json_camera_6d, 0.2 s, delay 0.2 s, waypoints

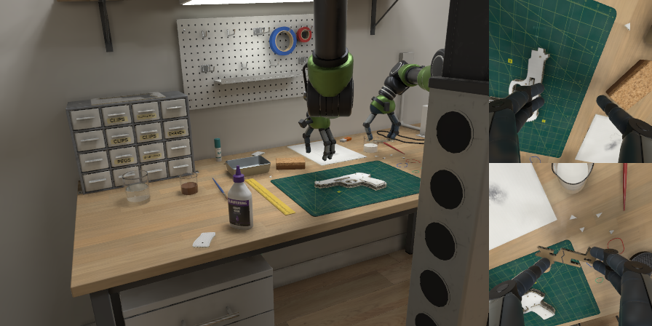R 516 -103 1426, 6 95 32, 100 -7 3, 62, tips 0 -39 145, 12 37 146, -12 41 147. L 253 -38 1304, 5 95 32, -52 -25 82, 78, tips 0 48 145, 12 -47 147, -12 -47 147. Base. Camera 491, -5 -95 -32
{"right": {"position": [0.516, -0.103, 1.426], "rotation": [-0.056, -0.314, 0.948, 0.997, -0.074, 0.034], "gripper": 0.062, "thumb": [0.000, -0.039, 0.145], "index": [0.012, 0.037, 0.146], "middle": [-0.012, 0.041, 0.147]}, "left": {"position": [0.253, -0.038, 1.304], "rotation": [-0.856, 0.203, -0.476, -0.515, -0.253, 0.819], "gripper": 0.078, "thumb": [0.000, 0.048, 0.145], "index": [0.012, -0.047, 0.147], "middle": [-0.012, -0.047, 0.147]}, "base": [0.000, 0.000, 0.000]}

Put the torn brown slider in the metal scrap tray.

{"right": {"position": [0.516, -0.103, 1.426], "rotation": [-0.059, -0.318, 0.946, 0.996, -0.078, 0.036], "gripper": 0.047, "thumb": [0.000, -0.030, 0.144], "index": [0.012, 0.031, 0.146], "middle": [-0.012, 0.032, 0.146]}, "left": {"position": [0.252, -0.037, 1.305], "rotation": [-0.851, 0.208, -0.482, -0.522, -0.251, 0.815], "gripper": 0.079, "thumb": [0.000, 0.048, 0.145], "index": [0.012, -0.047, 0.147], "middle": [-0.012, -0.046, 0.147]}, "base": [0.017, -0.005, 0.179]}
